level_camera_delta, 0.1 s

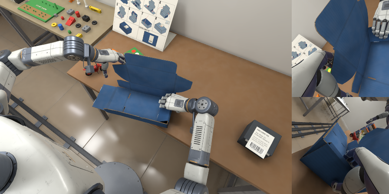R 80 766 379, -14 92 36, -94 -24 23, 46, tips 15 20 123, 20 82 125, 3 79 125, -12 74 121, -28 75 109. L -170 619 508, 8 100 4, -89 9 -45, 87, tips 15 5 124, 21 -97 125, 4 -98 126, -12 -98 122, -27 -97 106. Base. Camera 1588, -4 86 50, 100 5 0

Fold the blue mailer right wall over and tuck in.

R509516496496501496485t501501500i501494500m501494500r500499500l500500500 L502501501500500500501t500499500i500499500m500500500r500500500l500498500
